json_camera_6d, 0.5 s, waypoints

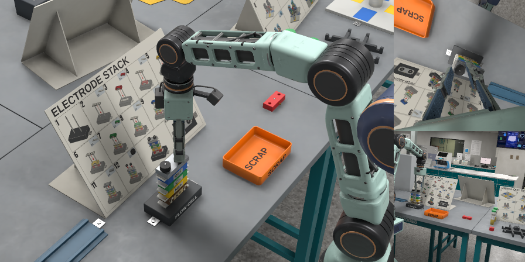R -40 38 1481, -1 75 66, 1 66 -75, 35. Base. Camera 1182, 1 -75 -67
{"arm": {"position": [-0.040, 0.038, 1.481], "rotation": [1.000, 0.000, 0.011, 0.008, 0.663, -0.749], "gripper": 0.035}, "base": [0.000, 0.000, 0.000]}

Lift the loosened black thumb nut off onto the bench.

{"arm": {"position": [-0.040, 0.039, 1.480], "rotation": [0.616, -0.522, 0.590, 0.788, 0.412, -0.458], "gripper": 0.016}, "base": [0.000, 0.000, 0.000]}
